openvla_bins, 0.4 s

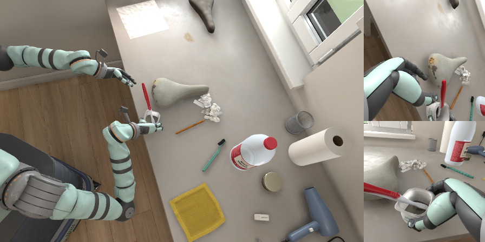R -128 0 981, 1 -32 95, 97 24 7, 53, tips 13 7 105, 18 73 105, 3 73 105. L -199 -151 941, 81 57 13, -9 34 -94, 21, tips 13 -16 104, 13 -63 105, 5 -36 62. Camera 975, 15 -34 -93

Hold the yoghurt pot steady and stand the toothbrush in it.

128 128 128 128 128 128 123 128 128 128 128 128 128 128 128 128 135 133 129 126 125 125 57 128 126 128 128 130 128 128 128 128
